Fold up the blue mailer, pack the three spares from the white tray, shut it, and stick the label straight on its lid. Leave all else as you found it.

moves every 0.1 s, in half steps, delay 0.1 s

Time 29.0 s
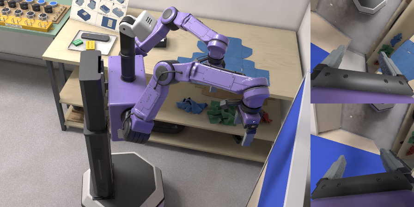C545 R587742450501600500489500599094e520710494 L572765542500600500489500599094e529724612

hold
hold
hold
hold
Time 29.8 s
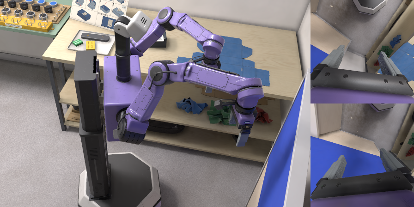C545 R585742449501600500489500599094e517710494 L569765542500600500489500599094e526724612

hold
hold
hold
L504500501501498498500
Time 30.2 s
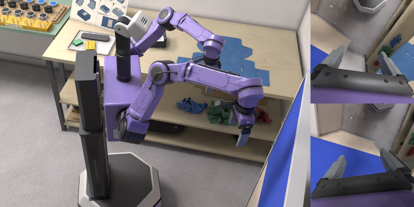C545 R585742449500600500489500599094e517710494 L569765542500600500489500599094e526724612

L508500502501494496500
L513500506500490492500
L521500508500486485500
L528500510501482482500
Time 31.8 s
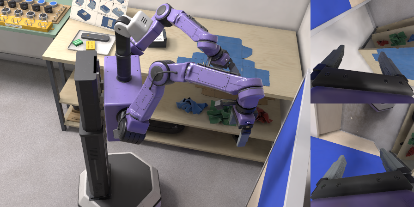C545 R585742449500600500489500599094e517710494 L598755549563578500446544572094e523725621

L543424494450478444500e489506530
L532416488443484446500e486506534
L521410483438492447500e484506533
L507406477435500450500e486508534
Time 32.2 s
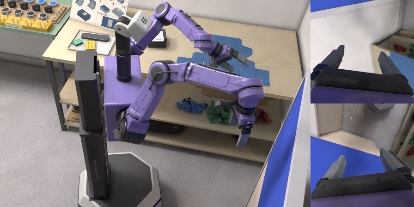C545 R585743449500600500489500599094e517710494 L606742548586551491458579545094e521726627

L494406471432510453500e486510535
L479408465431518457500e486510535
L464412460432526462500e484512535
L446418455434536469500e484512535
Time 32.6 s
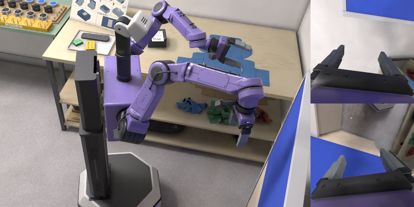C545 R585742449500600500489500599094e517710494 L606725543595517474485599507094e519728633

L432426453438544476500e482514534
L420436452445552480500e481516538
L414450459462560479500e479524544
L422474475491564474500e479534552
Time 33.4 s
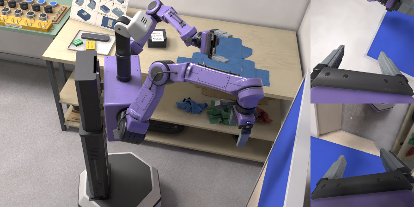C545 R585742449500600500489500599094e517710494 L582709533560476423503596473094e511736648

L467622543559532490500e470546547
L474636555562526495500e469546543
L484652570566518500500e466542538
L494660586569512505500e467542534
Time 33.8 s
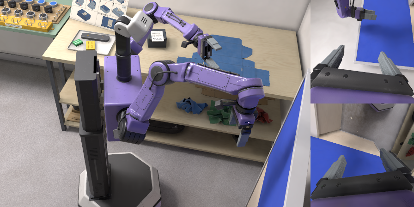C545 R585742449500600500489500599094e517710494 L575729539540500408509599504094e506744657

L498662601571506508500e466540530
L502660615571498512500e465538527
L505654626571492514500e466536526
L505644635569488514500e467532522
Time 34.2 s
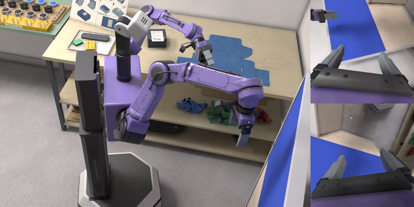C545 R585743449500600500489500599094e517710494 L575758556535539415507589544094e499752663

L505630641565484512500e468530518
L503618642563482514500e468528516
L500604644558480515500e471526513
L498590639556478514500e474522511
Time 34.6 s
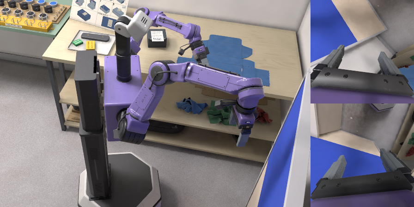C545 R585742449500600500489500599094e517710494 L576782581537571441496565576094e493758667

L493576633553478511500e474520509
L491562624549478510500e479522508
L490550616543480508500
L489540603537482509500
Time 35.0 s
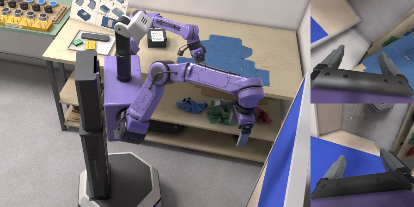C545 R585742449500600500489500599094e517710494 L575796605538588472481537591094e488763669

L489532588531484507500
L489524574527486506500
L489518559524488505500
L491512545518492503500
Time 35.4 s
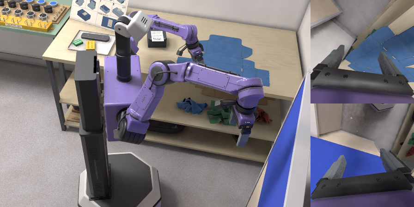C545 R585742449500600500489500599094e517710494 L573803623536593496469516594094e484766670

L494508529512494501500
L498504516
hold
hold
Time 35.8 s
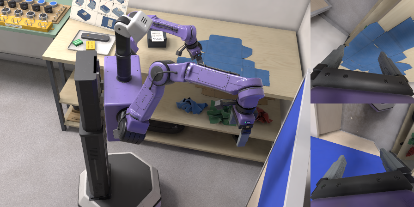C545 R585742449500600500489500599094e517710494 L572804628535593504466509593094e483766671

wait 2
R501504502
R503514505501502504500
R507528512499502510500e509502496
R511544520500504515500e512504493
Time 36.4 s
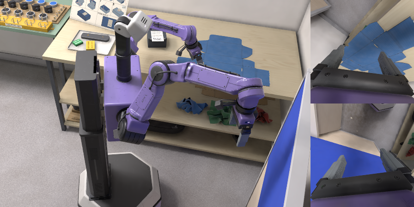C545 R585744450499600500490500599094e518710494 L572804628535594504465509593094e483766671

R513560529498504520500e516506494 L500500500
R512576537499504525500e521510493
R511590547498504529500e525510493
R511600557495504532500e529512492
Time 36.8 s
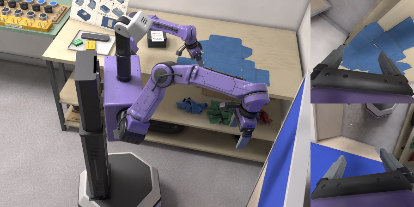C545 R587753454488599500492499600094e520711493 L572804628535594504465509593094e483766671

R506608566491502533500e532516490
R499614575488500534500e534518489
R492616585486498534500e534520489
R484616593484494533500e537520488
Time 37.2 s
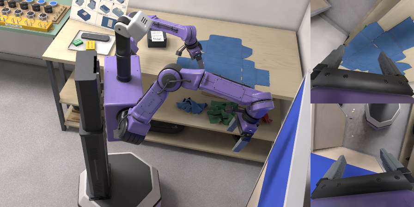C545 R588772466468595495493503600094e525714492 L572804628535594504465509593094e483766671

R475614601482490528500e536522490
R469606608481488524500e535524487
R463596616483484516500e535524487
R457586621485482510500e533524487
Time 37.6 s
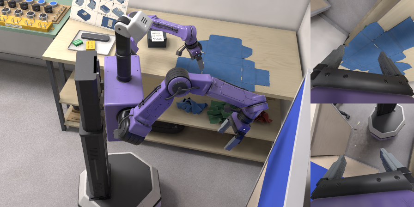C545 R585793483451586483487512598094e532718490 L572804628535594504465509593094e483766671

R452574625489478503500e531524486
R447560628493478496500e529524485
R445542632497478489500e528524483
R445526632502480484500e526522482
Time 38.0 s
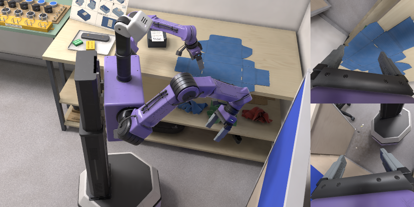C545 R576807505451582469474520594094e538723488 L572804628535594504465509593094e483766671

R446512630510484480500e524522482
R447498626515486477500e522522481
R446488624520488474500e521522485
R445480619522488473500e520522489
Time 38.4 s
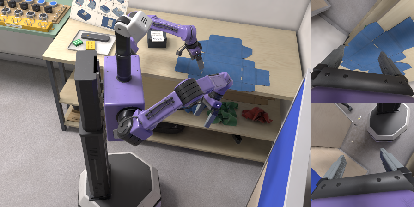C545 R567810529465587466466521591094e542727485 L572804628535594504465509593094e483766671

R443478613524488474500e518522495
R442476606526488474500e518522501
R442476600527488477500e517522507
R442474592527490479500e514520508
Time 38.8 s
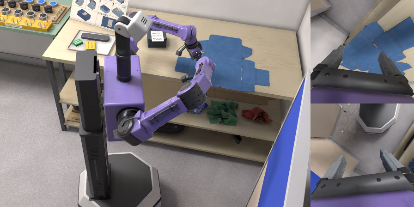C545 R556806552485597479461514591094e546731485 L572804628535594504465509593094e483766671

R446476580526490482500e512520510
R452478567525492486500e510518509
R459480555522494490500e508516509
R468482541517496492500e507512506
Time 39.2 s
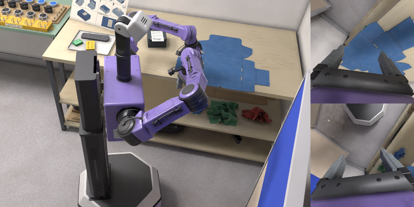C545 R548802565496600492458506590094e547734487 L572804628535594504465509593094e483766671

R478488525512496495500e505508504
R488494513e504504501
hold
hold
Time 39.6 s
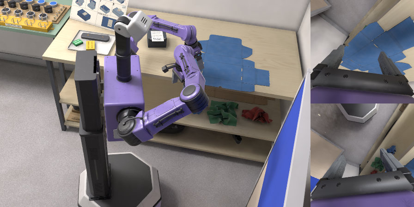C545 R543800571500600500456500590094e548735488 L572804628535594504465509593094e483766671

hold
B501500500
B507500500
B519500500
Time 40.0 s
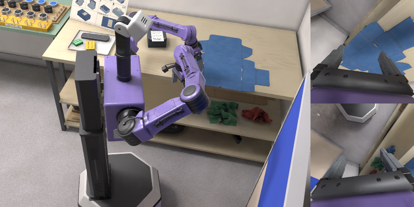C545 R543799571500600500455500590094e549736488 L572804628535593504465509593094e483766671

B532500500
B543500499
B553500499
B560500500
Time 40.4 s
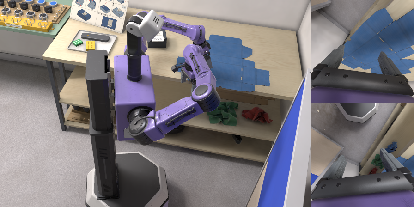C545 R557800572500600500456500590094e560736489 L586804630535593504466509593094e495766672

B565500500
B567500499
B566500499
B563500499
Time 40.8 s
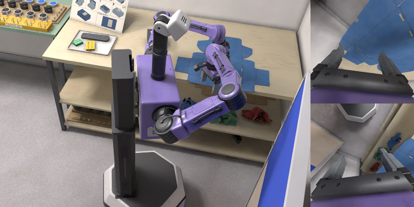C545 R584800575500600500456500590094e586736492 L614804633535594504466509594094e521766675

B557500500
B549500500
B538500500
B526500499
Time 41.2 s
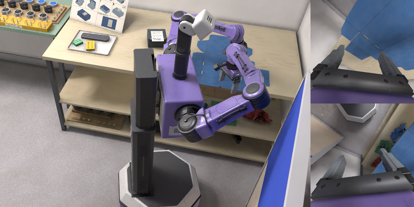C545 R607800578499600500456500590094e610736494 L637804635535594504466509594094e545766677

B513500500
B504500503
B500500511
B499500521
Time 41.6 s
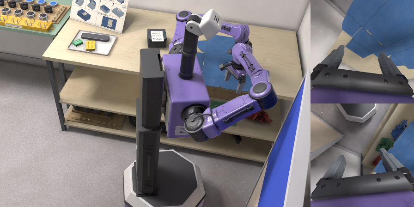C545 R612800578500600500455500589094e617736495 L641804636535594504465509593094e552766678

L499500502 B499500531
B500500540
B500500549
L498500501 B500500557
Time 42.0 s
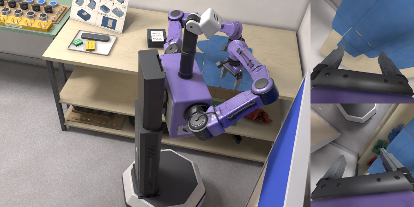C545 R608800586500600500447500585094e621736502 L631804646535594508457509590094e541766679

R498500501 B500500564
B500500570
B500500575
B500500579
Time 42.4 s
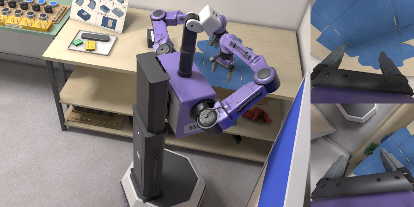C545 R598800600500600500432500573094e627736519 L610804663532594514440509580094e516766679

B500500583
B500500585
B500500585
B500500584
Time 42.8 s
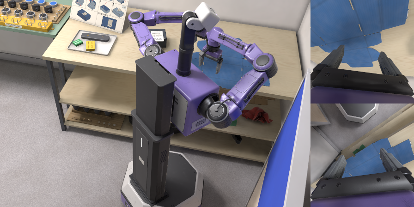C545 R583800614500600500416500555094e630736541 L579804678528594521423509563094e484766671

R500498500 B500500582
B500500580
B500500576
B500500570
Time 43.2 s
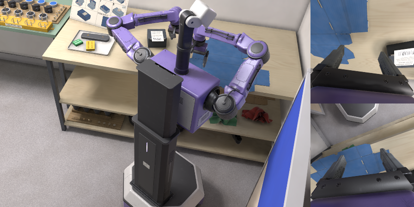C545 R565799624500600500406500534094e627735565 L546804685523594527410509544094e456766656

B500500563
B500500556
B500500549
B500500540
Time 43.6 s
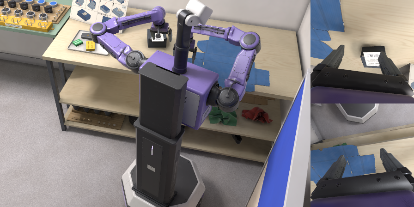C545 R549799628500600500401500515094e620735585 L518804685517594531404509525094e432766636

R502500499 B500500531
B500500521
L504498501 B500500511
R502500501
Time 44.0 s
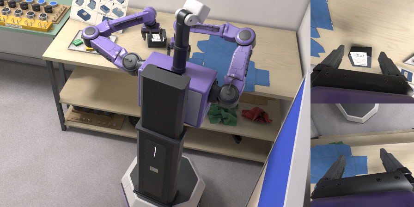C545 R543799629500600500400500508094e617735590 L509804684515593532402509519094e427766630

R502500501 L504500501
L502500499
hold
hold
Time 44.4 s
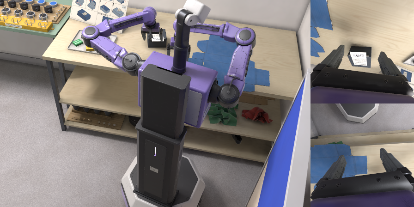C545 R543799629500600500400500508094e617735591 L509804684515594532402509519094e427766629

hold
R523508498500500500460 L521510483500500500460
R550518500500502500460 L548520464500500500460
R592532499500504500460e577520476 L583536436500500500460
R621542497500504500460e597530465 L609546419500500500488
